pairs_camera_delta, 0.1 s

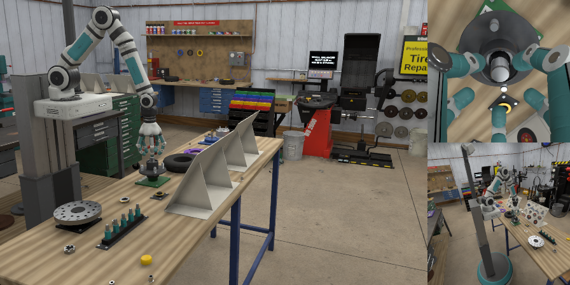R -302 46 1740, 0 96 27, 77 17 -62, 59, tips 0 -36 145, 35 -11 146, 22 32 146, -23 31 146, -35 -11 146. Base. Camera 670, 1 -96 -27

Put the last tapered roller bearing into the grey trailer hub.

position x=-6 y=-19 z=-28 rotation rx=-1.0 ry=+0.9 rz=-3.0 grip=+3 thumb thumb_x=+0 thumb_y=-2 thumb_z=+1 index index_x=+2 index_y=-1 index_z=+1 middle middle_x=+1 middle_y=+1 middle_z=+0 ring ring_x=+0 ring_y=+1 ring_z=+0 little little_x=-2 little_y=+0 little_z=+1 | base forward=+0 left=+0 turn_left=+0.0
